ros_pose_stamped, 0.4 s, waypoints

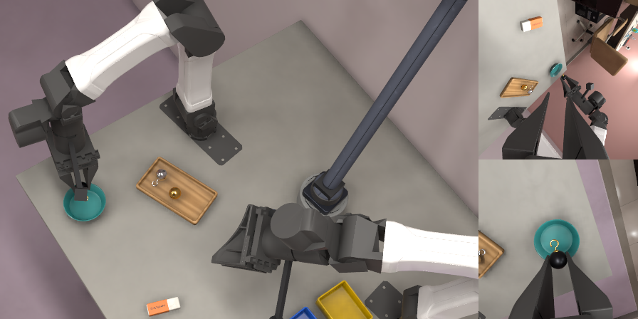R 353 -330 875, 11 8 -99, 93 -36 7, 24. L 295 -8 1006, 33 -74 -59, 52 -38 77, 26. Camera 614 213 2140, -37 -27 -89, -71 70 9
right_pose: {position: {x: 0.3534, y: -0.3295, z: 0.8746}, orientation: {x: -0.822, y: -0.565, z: -0.067, w: 0.004}}
right_gripper: {position: 0.0239}
left_pose: {position: {x: 0.2950, y: -0.0085, z: 1.0064}, orientation: {x: 0.829, y: 0.325, z: 0.022, w: 0.454}}
left_gripper: {position: 0.0261}

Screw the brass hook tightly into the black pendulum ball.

right_pose: {position: {x: 0.3531, y: -0.3332, z: 0.8590}, orientation: {x: -0.822, y: -0.565, z: -0.067, w: 0.004}}
right_gripper: {position: 0.0149}
left_pose: {position: {x: 0.2950, y: -0.0085, z: 1.0061}, orientation: {x: 0.829, y: 0.325, z: 0.022, w: 0.454}}
left_gripper: {position: 0.0258}
